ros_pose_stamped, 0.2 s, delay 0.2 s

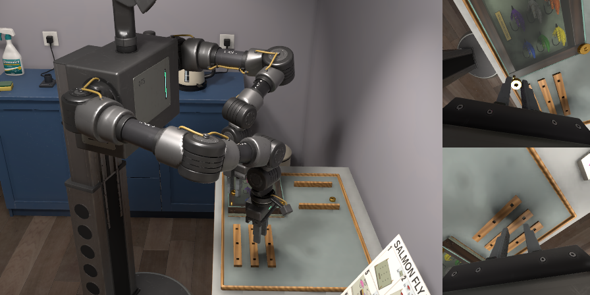R 536 -114 913, 0 0 -100, -12 -99 0, 31. L 387 58 923, 0 0 -100, 97 -26 0, 21. Base. Camera 872 -1244 1850, -33 81 -48, 92 39 1
right_pose: {position: {x: 0.5361, y: -0.1141, z: 0.9128}, orientation: {x: -0.998, y: 0.061, z: -0.001, w: 0.001}}
right_gripper: {position: 0.0306}
left_pose: {position: {x: 0.3870, y: 0.0582, z: 0.9228}, orientation: {x: -0.794, y: -0.608, z: 0.001, w: 0.000}}
left_gripper: {position: 0.0206}
base: {forward: 0.0000, left: 0.0000, turn_left: 0.000}

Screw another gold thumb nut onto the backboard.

right_pose: {position: {x: 0.5364, y: -0.1137, z: 0.9130}, orientation: {x: -0.998, y: 0.061, z: -0.001, w: 0.001}}
left_pose: {position: {x: 0.3789, y: 0.0511, z: 0.9222}, orientation: {x: -0.795, y: -0.607, z: 0.002, w: 0.000}}
left_gripper: {position: 0.0000}
